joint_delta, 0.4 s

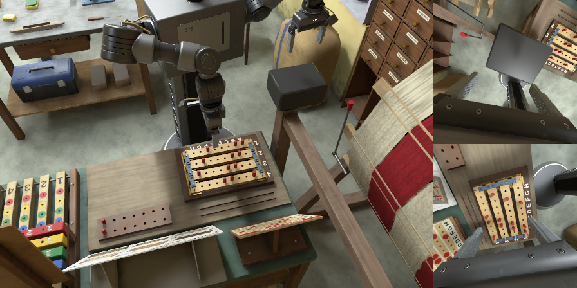R joints 125 17 -115 102 -69 29 94, 511 -143 231, 0 0 -100, -98 20 0, 96. L joints 156 32 -123 115 -76 51 161, 409 264 395, 0 0 -100, -2 -100 0, 110. Torso joints 681. Base. Camera 1230 -436 1129, -58 25 -78, 42 91 -2

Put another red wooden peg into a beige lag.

done
